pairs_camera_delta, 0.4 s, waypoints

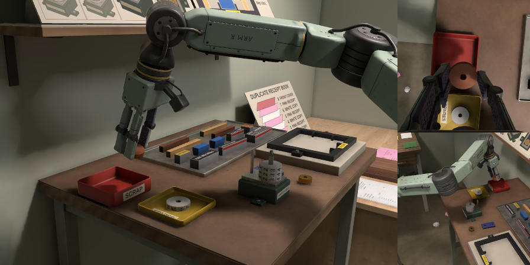R -127 21 791, -29 85 44, 52 -25 81, 43. Camera 348, 1 -96 -27

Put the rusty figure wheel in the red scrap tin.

position x=-30 y=+36 z=+10 rotation rx=+2.0 ry=-1.4 rz=+1.6 grip=-9
